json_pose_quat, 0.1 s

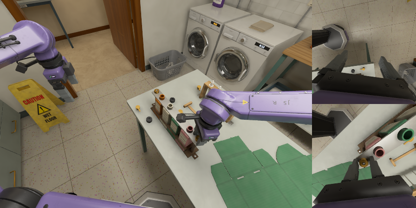R 375 -125 152, 0 0 -100, 97 22 0, 34. L 465 401 257, 0 0 -100, 94 33 0, 94. Base. Camera 125 10 650, 62 8 -78, 13 -99 0
{"right": {"position": [0.375, -0.125, 0.152], "rotation": [0.002, 0.623, 0.782, 0.000], "gripper": 0.034}, "left": {"position": [0.465, 0.401, 0.257], "rotation": [0.000, 0.577, 0.817, -0.001], "gripper": 0.094}, "base": [0.000, 0.000, 0.000]}

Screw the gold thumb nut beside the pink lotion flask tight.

{"right": {"position": [0.375, -0.125, 0.151], "rotation": [0.002, 0.338, 0.941, 0.000]}, "left": {"position": [0.464, 0.401, 0.257]}}
